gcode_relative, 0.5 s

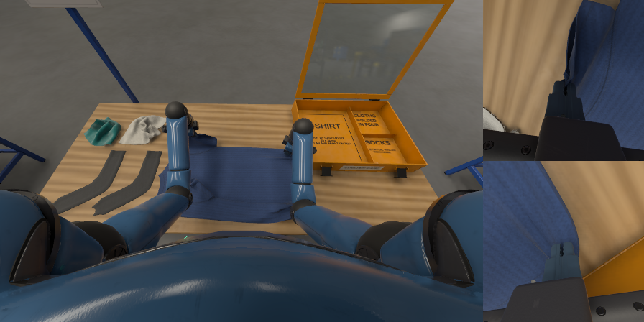R 555 -239 45, 14 0 -99, 88 -46 13, 2. L 620 242 106, 30 0 -95, -94 -15 -30, 3. Base. Head 0 60. Camera 97 0 746, 50 0 -87, 0 -100 0

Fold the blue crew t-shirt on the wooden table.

T1 G91 G1 X-15.6 Y0.1 Z9.2 A-0.8 B-7.0 C3.4 S4.8
T2 G91 G1 X-55.5 Y0.4 Z24.2 A1.6 B-8.2 C-3.8 S0.0
